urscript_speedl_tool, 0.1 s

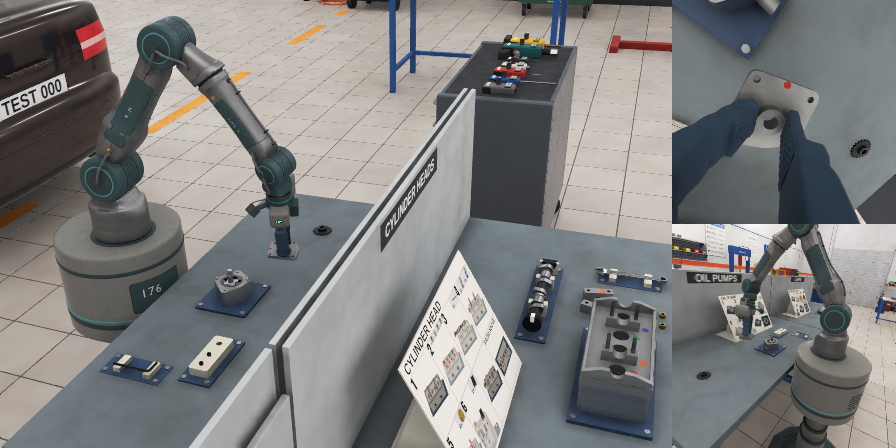R -172 961 1745, 0 97 26, 0 -26 97, 26. Base. Camera 1076, -2 46 89, 100 4 0

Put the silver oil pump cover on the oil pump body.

speedl(in_tool([0.100, -0.065, -0.039, -0.04, -0.22, 0.70]), a=5)
rq_move(255)
set_base([0.000, 0.000, 0.00])
